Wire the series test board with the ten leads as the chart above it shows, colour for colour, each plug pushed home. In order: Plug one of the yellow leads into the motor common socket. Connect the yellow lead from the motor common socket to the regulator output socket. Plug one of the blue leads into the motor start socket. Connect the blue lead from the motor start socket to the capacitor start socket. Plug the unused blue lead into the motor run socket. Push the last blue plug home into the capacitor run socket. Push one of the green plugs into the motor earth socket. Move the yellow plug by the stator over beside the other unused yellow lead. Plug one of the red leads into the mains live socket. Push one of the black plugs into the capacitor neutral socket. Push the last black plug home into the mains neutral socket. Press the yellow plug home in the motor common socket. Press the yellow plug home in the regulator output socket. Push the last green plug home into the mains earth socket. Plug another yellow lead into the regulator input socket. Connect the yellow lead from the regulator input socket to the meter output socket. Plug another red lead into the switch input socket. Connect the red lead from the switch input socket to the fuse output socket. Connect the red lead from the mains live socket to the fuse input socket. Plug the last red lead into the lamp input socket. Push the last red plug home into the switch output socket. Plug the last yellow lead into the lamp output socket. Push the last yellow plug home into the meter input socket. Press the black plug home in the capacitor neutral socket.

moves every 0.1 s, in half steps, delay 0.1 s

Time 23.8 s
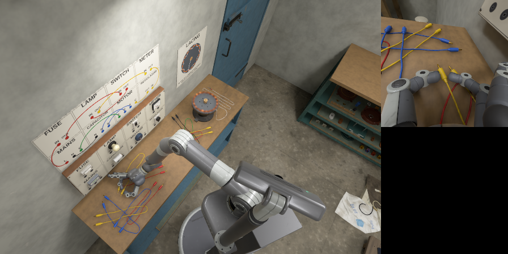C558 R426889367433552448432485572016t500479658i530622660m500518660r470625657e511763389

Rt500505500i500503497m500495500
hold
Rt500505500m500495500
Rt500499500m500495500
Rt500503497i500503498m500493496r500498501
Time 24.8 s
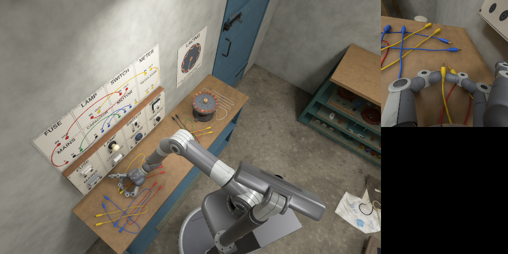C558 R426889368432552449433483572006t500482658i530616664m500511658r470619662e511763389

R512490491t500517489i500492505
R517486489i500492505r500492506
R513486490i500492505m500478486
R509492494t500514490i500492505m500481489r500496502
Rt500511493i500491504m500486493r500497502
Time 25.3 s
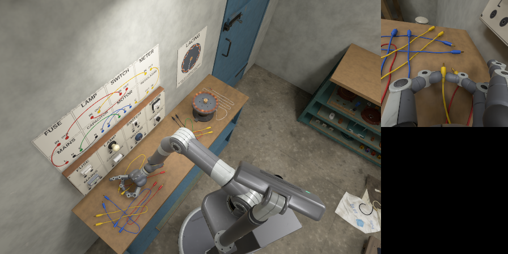C558 R429886365432552448433484572005t500483659i530604672m500512659r470609670e512759389

Rt500508495i500495503m500491496r500498501
Ri500497501r500496502
Ri500497501m500490495r500499501
Rt500508495i500499500r500498501
Ri500498500r500498501
R502492499i500499500r500499500
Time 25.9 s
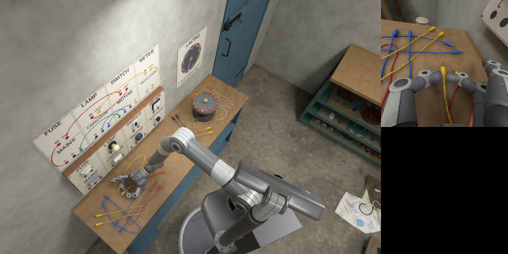C558 R429886365432552448432484572005t500483658i530595676m500512660r470605672e512758389

R506484500r500499500
R513466501r500498501
R518450502497504503500r500496502
R520434503492510507500
R520424503489514511500t500510494i500501500m500488494r500497501
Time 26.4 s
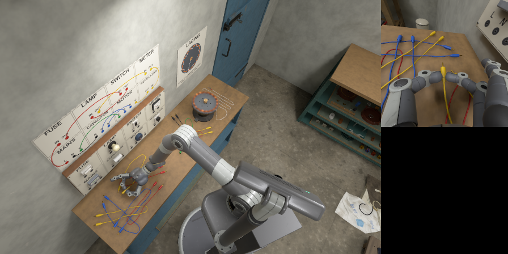C558 R432879366431551449434484573005t500483658i530594676m500512660r470601674e515752390

R519418505486520514500t500511493m500485492r500497501e543452522
R519416503483524517500t500513492m500483490r500497501e546458523
R517416504482524520500t500514491m500480487r500497501
R517418504482524520500t500515490m500478486
R515420505483526522500t500516489m500477484
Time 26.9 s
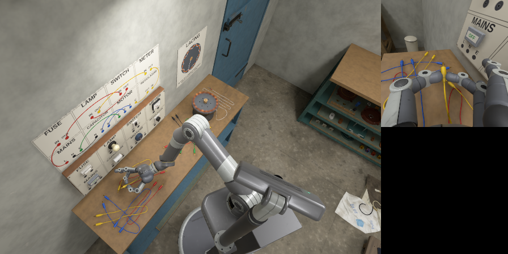C558 R437856367416535458452487587005t500484658i530595676m500512660r470596676e527738396

R510420503485526523500t500517489m500475484e541484523
R506420500485526523500e535488518
R503420497488526524500e531496520
R501422497489526526500e528502521
R499422498491526525500
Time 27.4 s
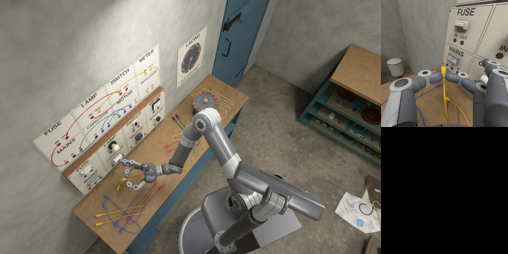C558 R439833368403512478477492597005t500484659i530595676m500512661r470595676e539733401

R499422498492526524500
R501422497493528526500
R501422497495526526500e511528523
R499420498496524523500e509524518
R499416496495522521500e510514513
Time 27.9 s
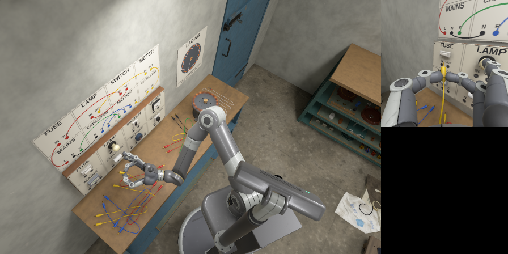C558 R439810368401490503503496600005t500484659i530595676m500512661r470595676e545735406

R499412498497518519500e513498506
R500410500500514515500e517476495
R500408500500510511500
R499406498
R500406500t500515490i500498500m500479487r500499501
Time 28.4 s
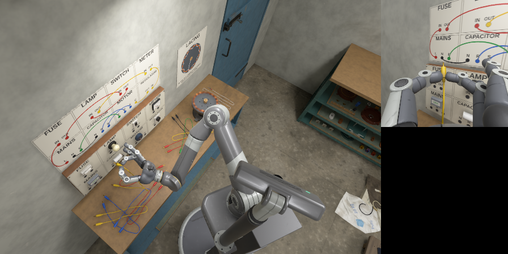C558 R439786368404477518518500598005t500484659i530595676m500512661r470595676e550729406

R502410499m500480488e548416451
R501416497t500516489i500499500m500478486r500499500e545420446
R499426498t500517488i500501500m500476484e542434449
R500436500r500501499e539446452
R501444502t500516489m500478486r500501500e536456454
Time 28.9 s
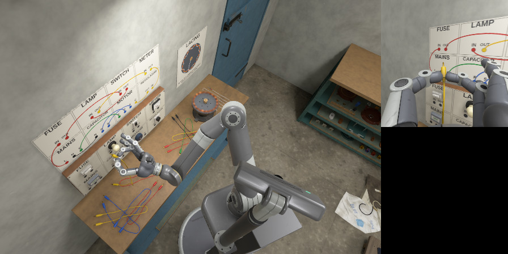C558 R439762367405476518519500598005t500484659i530593676m500512661r470593677e563708393

R501450502t500514490m500480488
R500452500t500513492i500499500m500482490r500499501
R500450500t500511493i500498501m500486492r500498501
R500454500t500509494i500499500m500488494
R501458497t500510493i500501500m500486492r500500499
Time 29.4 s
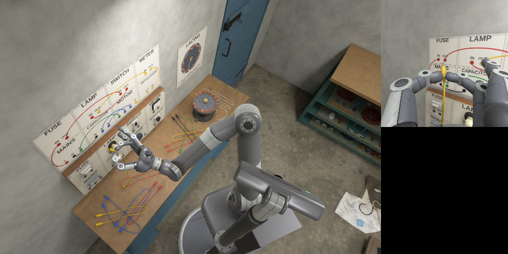C558 R439747368405476518519500598005t500484659i530593677m500512661r470594677e573696380

R500468500t500509494i500501500m500488493
R500480500
R500490500r500501500
Rr500501500
hold
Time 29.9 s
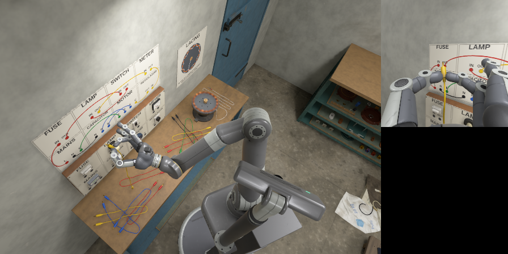C558 R439740367405476518519500598005t500484658i530594677m500512661r470594676e578692373

hold
hold
hold
hold
hold
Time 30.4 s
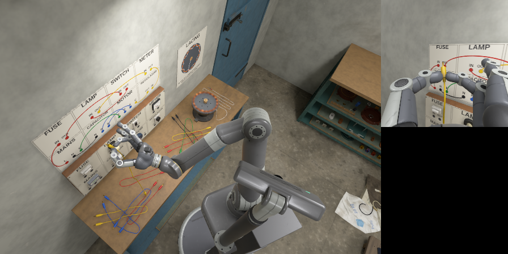C558 R439740367405476518519500598005t500484658i530594677m500512661r470594676e577692373

hold
hold
hold
hold
hold
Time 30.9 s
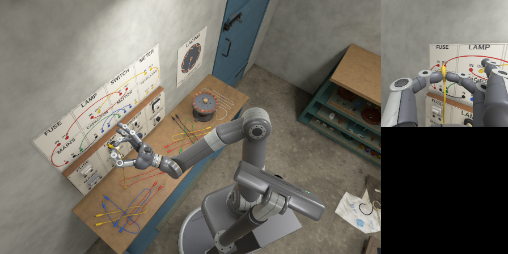C558 R439740367405476518519500598005t500484658i530594677m500512661r470594676e577692373

hold
hold
hold
hold
hold
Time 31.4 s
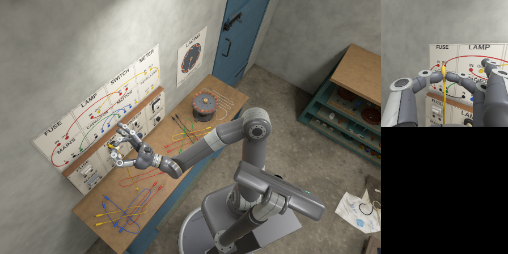C558 R439740367405476518519500598005t500484658i530594677m500512661r470594676e577692373

hold
hold
hold
hold
hold
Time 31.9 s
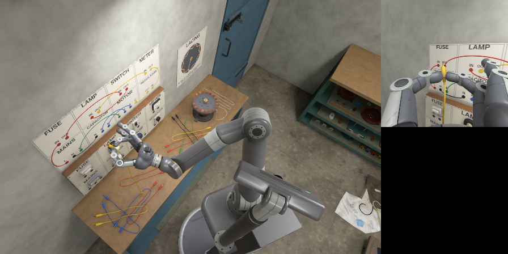C558 R439740367405476518519500598005t500484658i530594677m500512661r470594676e577692373

hold
hold
hold
hold
hold
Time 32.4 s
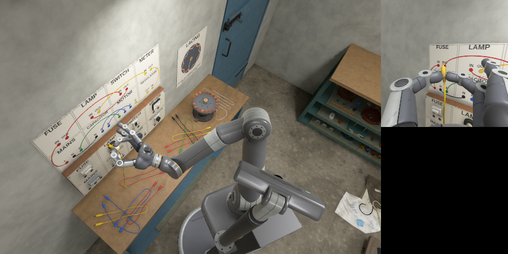C558 R439740367405476518519500598005t500484658i530594677m500512661r470594676e577692373

hold
hold
hold
hold
hold
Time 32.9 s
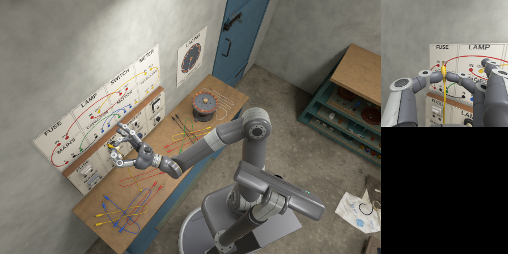C558 R439740367405476518519500598005t500484658i530594677m500512661r470594676e577692373

hold
hold
hold
hold
hold
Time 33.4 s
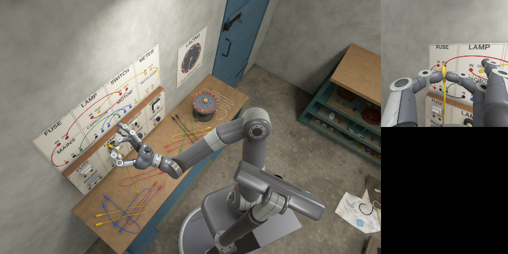C558 R439740367405476518519500598005t500484658i530594677m500512661r470594676e577692373

hold
hold
hold
hold
hold
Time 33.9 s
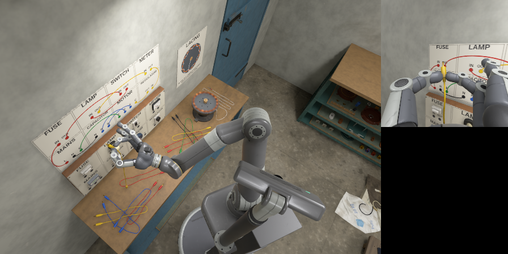C558 R439740367405476518519500598005t500484658i530594677m500512661r470594676e577692373

hold
hold
hold
Rt500508495i500501499m500487492
hold
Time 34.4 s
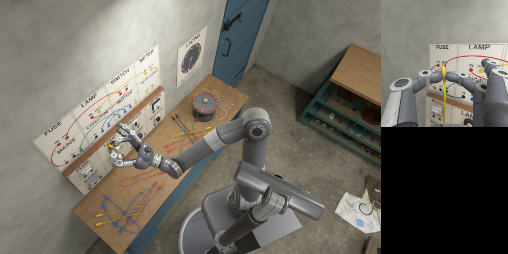C558 R439740367405476518519500598005t500484658i530594677m500512661r470594676e577692373

hold
hold
hold
hold
hold
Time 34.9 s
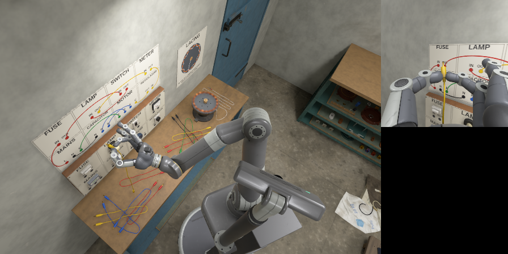C558 R439740367405476518519500598005t500484659i530595676m500512661r470594676e577692373

hold
hold
hold
hold
hold
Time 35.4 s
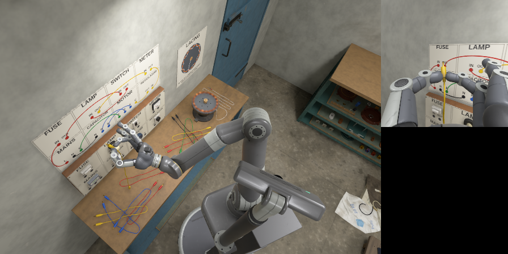C558 R439740367405476518519500598005t500484659i530595676m500512661r470594676e577692373

hold
hold
hold
hold
hold
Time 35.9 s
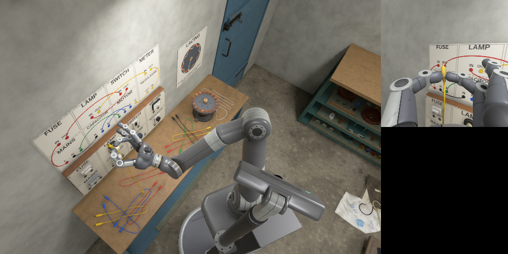C558 R439740367405476518519500598005t500484659i530595676m500512661r470594676e577692373

hold
hold
hold
hold
hold
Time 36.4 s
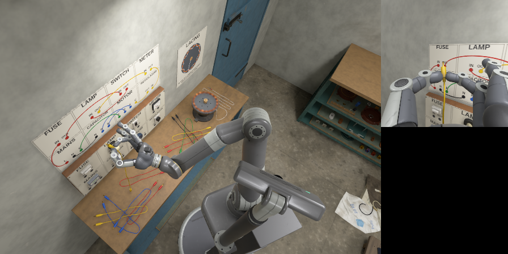C558 R439740367405476518519500598005t500484659i530595676m500512661r470594676e577692373

hold
hold
hold
hold
hold
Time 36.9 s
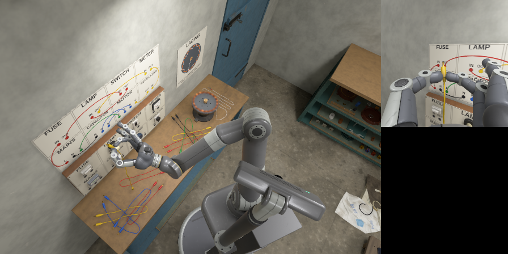C558 R439740367405476518519500598005t500484659i530595676m500512661r470594676e577692373

hold
hold
hold
hold
hold
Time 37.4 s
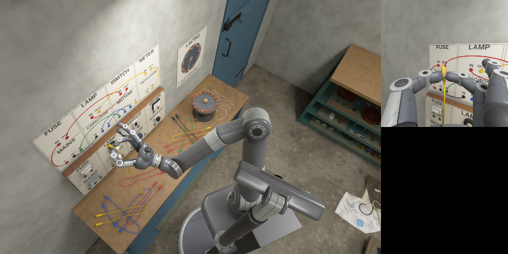C558 R439740367405476518519500598005t500484659i530595676m500512661r470594676e577692373

hold
hold
hold
hold
hold
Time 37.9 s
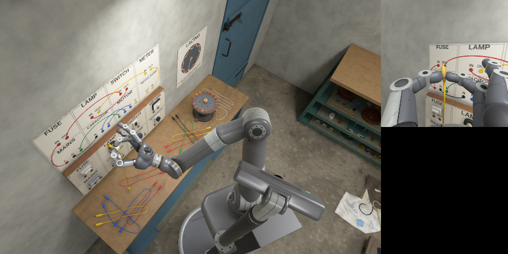C558 R439740367405476518519500598005t500484659i530595676m500512661r470594676e577692373

hold
hold
hold
hold
hold
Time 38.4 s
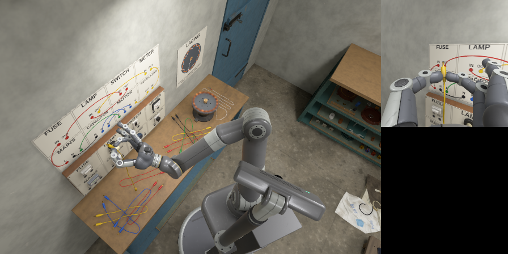C558 R439740367405476518519500598005t500484659i530595676m500512661r470594676e577692373

hold
hold
hold
hold
hold
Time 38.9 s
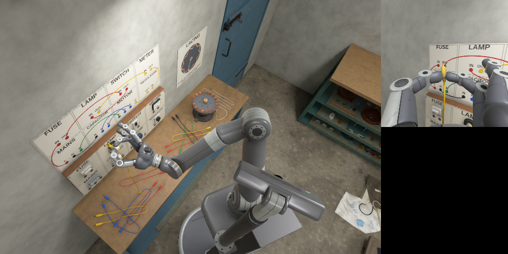C558 R439740367405476518519500598005t500484659i530595676m500512661r470594676e577692373

hold
hold
hold
hold
hold
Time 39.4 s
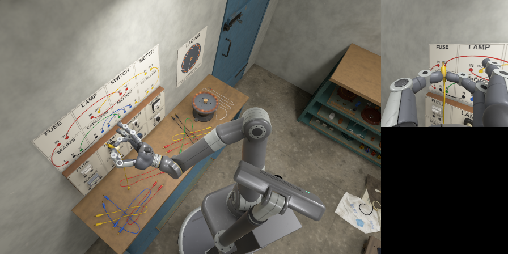C558 R439740367405476518519500598005t500484659i530595676m500512661r470594676e577692373

hold
hold
hold
hold
hold
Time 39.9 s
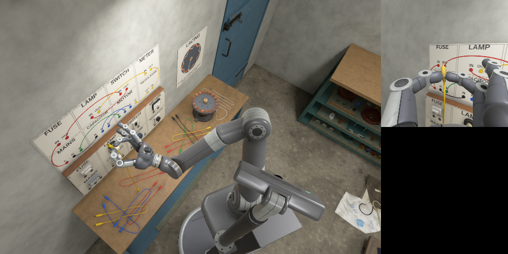C558 R439740367405476518519500598005t500484659i530595676m500512661r470594676e577692373

hold
hold
Rt500508496m500486491
hold
R501498502
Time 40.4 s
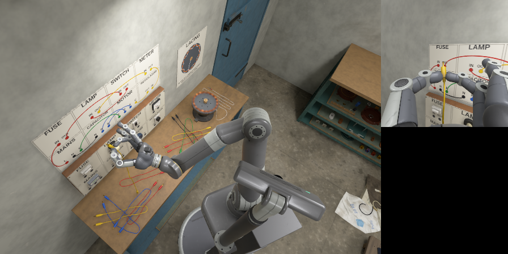C558 R439740367405476518519500598005t500484659i530595676m500512661r470594676e577692373

R501498504
R503500507501500502500
R506500510501500504500
R506502515500500506500
R507500517501500508500
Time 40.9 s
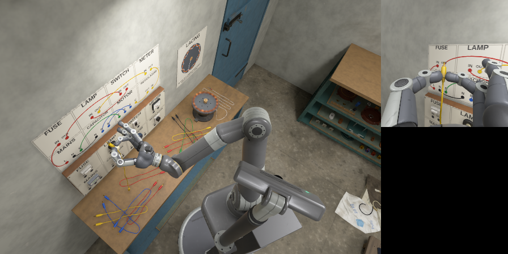C558 R440740369405475518519500598005t500484659i530595676m500512660r470594676e578692374

R507500519503500507500
R508500520503500507500
R510500520501500508500e498514522
R508500520501500508500t500509495m500488493e498512522
R508500520501500508500
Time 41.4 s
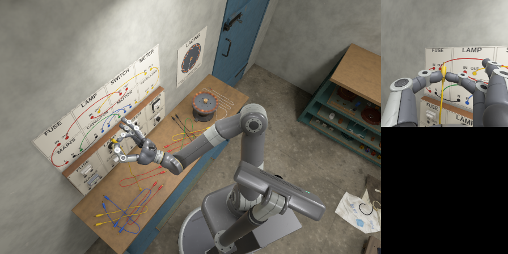C558 R442740374407467518519500598005t500483659i530595676m500512660r470594676e577696381

R508500520501500508500
R508502520501500508500
R509504518501500508500
R507510519500500506500
R507518519502500506500
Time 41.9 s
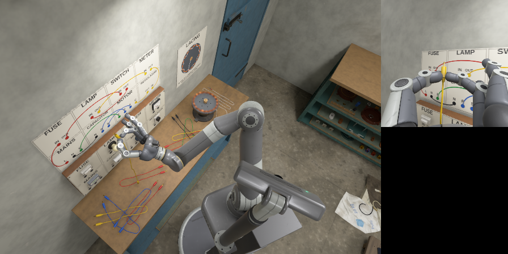C558 R444740380410460518519500598005t500484659i530595676m500512660r470594676e577701389

R511528517502500506500
R514540518500500504500t500510494m500487492
R520550522t500509494m500488493
R525556527e499538537
R528556528499500496500e507524523
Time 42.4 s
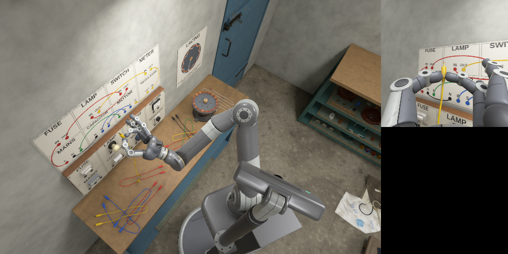C558 R448749385412457518519500598005t500484659i530595676m500512660r470594676e575711400

R527550524498500490500e516504507
R523536519497500482500t500510494m500487492e522468474
R518526512494500472500e528436440
R514518509493502466500t500511493m500484491
R514514508492502464500t500513492m500482489
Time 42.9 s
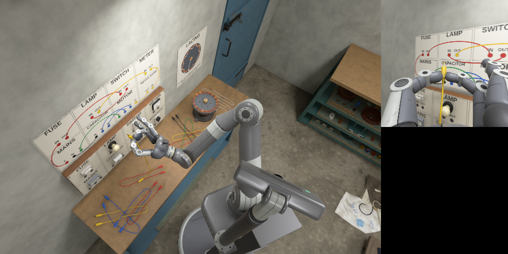C558 R454762392407469518519501598005t500484659i530595676m500512660r470594676e580708397

R512514508492502462500t500514490m500480487
R509514507492504462500t500516489m500478485
R509514507492504464500t500517488m500476483
R511514506492502464500
R513516510492502462500
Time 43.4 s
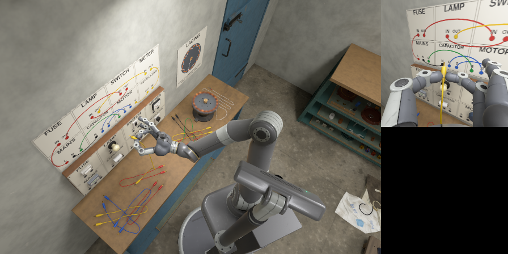C558 R457767394402503521521501598005t500484659i530595676m500512660r470594676e585688365

R516524513492504462500m500476484
R523540519492506464500
R530554527492508469500
R535568534492508473500
R534578538491510478500
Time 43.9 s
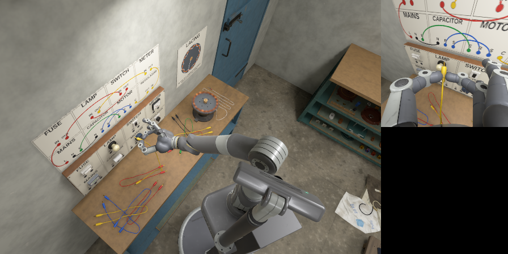C558 R463777398410537524526500597005t500484659i530595676m500512660r470594676e580682338

R528584538491510482500
R521590537490510487500
R519592538492512490500
R520590540491512495500
R519586538494512502500
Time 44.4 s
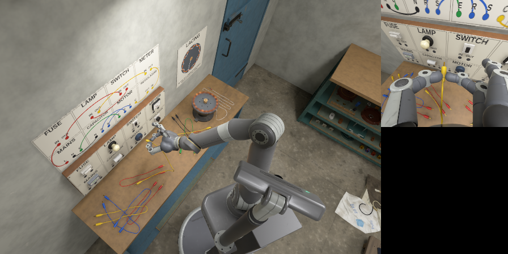C558 R471801409419551528535504594005t500484659i530595676m500512660r470594676e584688367

R521582537498512507500
R519572531504512516500e480566598
R517562526509512522500t500516489i500499501m500478486e476578598
R515556522513512527500t500517488m500477485e472592599
R514552520514510529500m500476484e474604598
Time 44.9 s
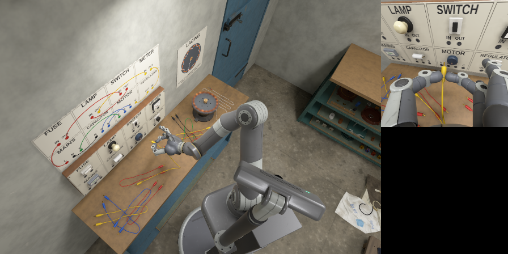C558 R475823419417542537544508590005t500484659i530595676m500512660r470594676e578706395

R514556520509510522500e487606587
R516564524503510512500t500518487
R518574534494510500500
R516580537486508492500t500516488m500478486
R509580539483508489500t500514490i500499500m500482489r500499501e485532517
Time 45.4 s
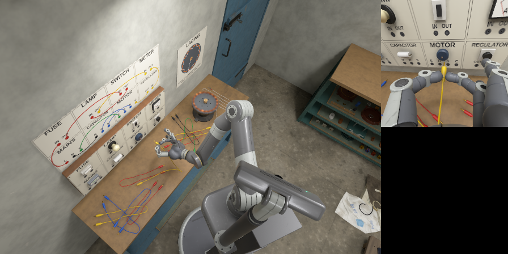C558 R480840426416528546551511586005t500484659i530594677m500512660r470594676e575731415

R500572543482508488500t500515489m500479487
R479556545487506488500t500517488i500501500m500477486
R462542545490504491500t500518487m500476484r500500499
R452528542493504494500r500501499
R451518539
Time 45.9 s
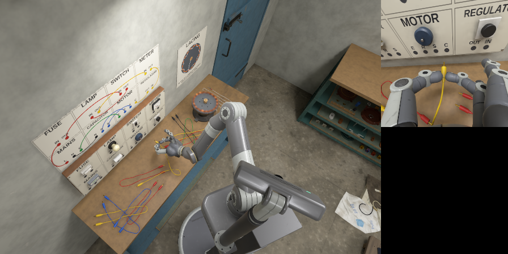C558 R476858438422542546557517581005t500484659i530595677m500512660r470593677e569739419

R455510533
R463508527499500498500
R475504518
R485502510
R493502505t500516488m500478486
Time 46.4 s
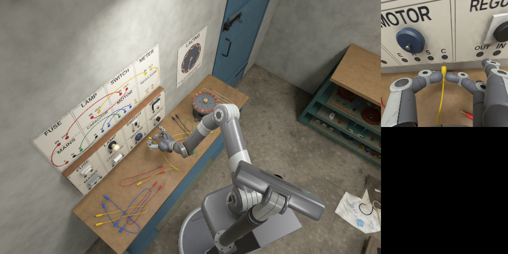C558 R465862447423544546558518580005t500484659i530595677m500512660r470594676e563743419

R499500503t500513491i500499500m500483491r500497501
Rt500510493i500498501m500489494r500496502e491494495
Ri500499500r500498501
Rr500501500
Rt500509494
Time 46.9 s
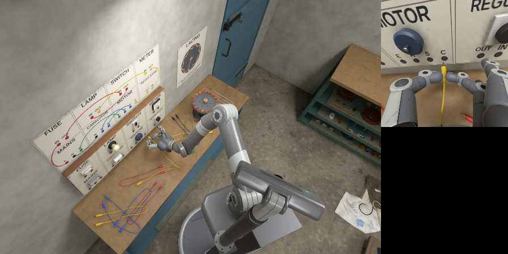C558 R464862447423544546558518580005t500484659i530593677m500512661r470591677e561743418

R500500500499500498500
R497500503499500496500
R492500507496502495500
R490500508494502491500
R492498507i500501499r500501499
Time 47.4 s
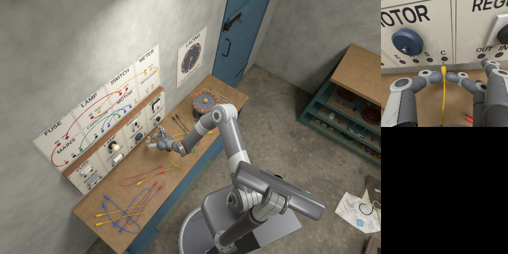C558 R463862448424546546558518579005t500484659i530593677m500512661r470593677e560742417

R493498505t500510494m500487493
R494500507t500509494m500488493
R491500506
R494500502504502505500
R498498501510502515500
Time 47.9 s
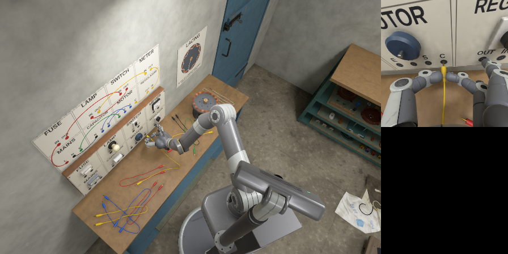C558 R461862450426549545559517579005t500484659i530594676m500512661r470594676e558741416

R500498500515504522500
R500498500518504525500m500487493
R499498498518504525500t500511493m500484491
R497498499518504525500t500512492m500481489
R498498501518504525500t500514491m500479487
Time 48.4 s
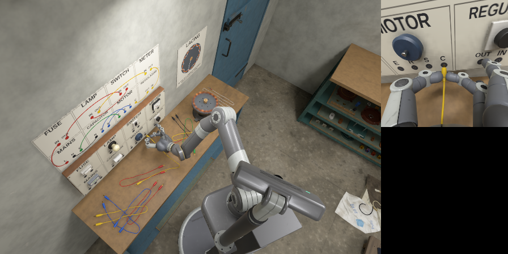C558 R461862450420528553559517579005t500485658i530594676m500513661r470594676e562755422

R498498501518504525500t500515490m500477485
R498498501514504518500t500516489m500475483
hold
hold
hold
